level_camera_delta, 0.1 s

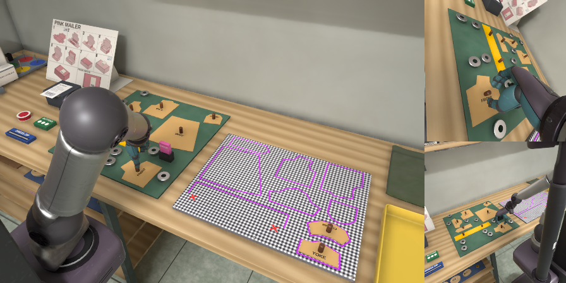R -258 686 783, 0 100 0, -34 0 94, 31, tips 15 24 124, 24 70 125, 6 70 125, -10 40 66, -21 39 59. Base. Camera 746, -1 61 79, 100 1 0

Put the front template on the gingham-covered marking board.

R500501501500500500501t500499500i500500500m500500500r500500500l500500500 B500500500
